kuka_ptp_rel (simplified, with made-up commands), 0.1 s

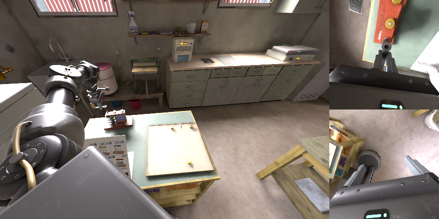R joints -26 135 18 109 -61 32 135, 450 -468 1204, 0 0 -100, 0 -100 0, 110. L joints 98 69 -129 36 -73 27 -163, 375 797 1002, 0 0 -100, -69 -73 0, 12. Torso joints 839. Base. Head 35 41. Camera 119 49 1543, 61 43 -66, 57 -82 0

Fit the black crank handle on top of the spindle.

L: PTP_REL {A1 -0.49, A2 -0.06, A3 0.12, A4 -0.03, A5 0.38, A6 0.17, A7 0.21}
L: GRIP(0.0)
